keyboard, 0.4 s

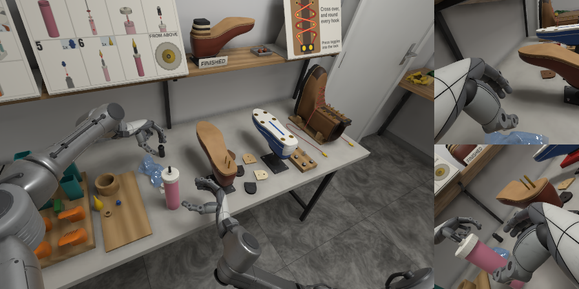R -35 594 423, -91 14 40, 40 1 92, 71, tips 12 8 134, 25 95 135, 6 95 135, -11 95 131. L -178 565 602, 45 89 1, -36 19 -92, 40, tips 14 -23 134, 25 -79 135, 6 -79 135, -11 -44 71. Base. Camera 713, 5 67 74, 100 -7 0

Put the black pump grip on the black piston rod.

L> a23 f31 w46 k6 q23 l3 x1
